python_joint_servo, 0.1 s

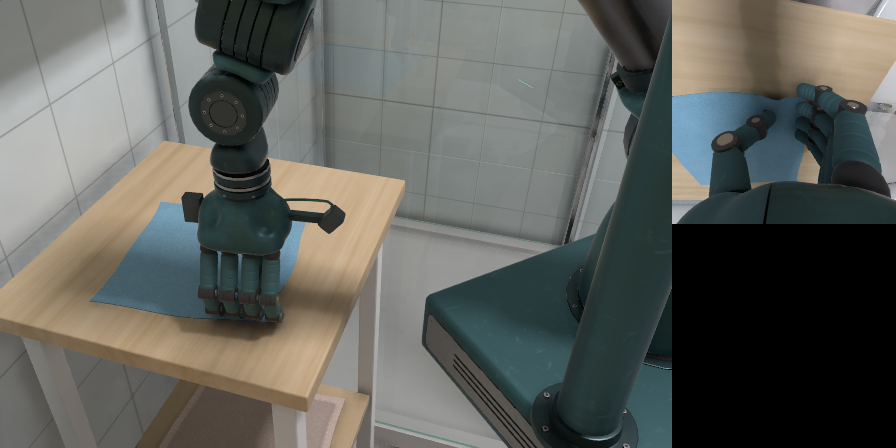R joints -53 34 127 -2 19 -90, 275 358 18, -3 2 -100, -80 59 4, 23, tips 0 -19 142, 35 22 146, 12 22 146, -12 22 146, -35 22 146. Camera -292 533 543, 72 -36 -59, -45 -89 -1
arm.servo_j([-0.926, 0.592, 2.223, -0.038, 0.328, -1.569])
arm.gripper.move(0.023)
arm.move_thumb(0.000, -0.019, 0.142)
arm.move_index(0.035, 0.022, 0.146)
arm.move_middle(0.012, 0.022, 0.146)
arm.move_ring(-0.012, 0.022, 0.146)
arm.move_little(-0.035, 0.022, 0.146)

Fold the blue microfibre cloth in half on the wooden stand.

arm.servo_j([-0.915, 0.599, 2.222, -0.044, 0.323, -1.578])
arm.gripper.move(0.009)
arm.move_thumb(0.000, -0.009, 0.139)
arm.move_index(0.035, 0.018, 0.145)
arm.move_middle(0.012, 0.018, 0.145)
arm.move_ring(-0.012, 0.018, 0.145)
arm.move_little(-0.035, 0.018, 0.145)
